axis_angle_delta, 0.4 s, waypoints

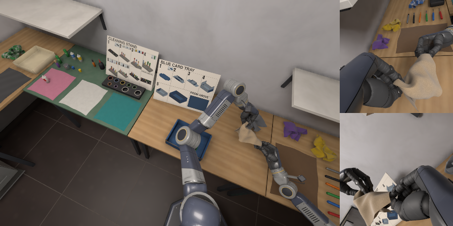R 494 -27 244, 17 97 18, 99 -17 0, 0, tips 16 47 121, 21 57 126, 5 49 123, -12 49 122, -27 51 109. L 549 85 303, -29 -13 -95, -45 89 1, 0, tips 14 -45 122, 23 -57 127, 5 -52 124, -13 -49 122, -27 -50 109. Base. Camera 61 334 1004, 48 15 -86, 38 -93 5

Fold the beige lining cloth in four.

right position: -0.1 -0.8 1.5; rotation: -0.99 0.16 0.03 17.0; thumb: 0.1 1.0 -0.4; index: -0.1 -1.3 -0.5; middle: 0.0 -0.1 -0.1; little: 0.0 0.1 0.0
left position: 0.0 0.4 -0.5; rotation: 0.11 -0.47 -0.88 0.1; thumb: 0.3 -1.4 -0.6; index: -0.3 1.5 -0.6; middle: 0.0 0.1 -0.1; ring: 0.0 0.0 0.0; little: 0.0 0.0 0.0
base: 0.0 0.0 0.0
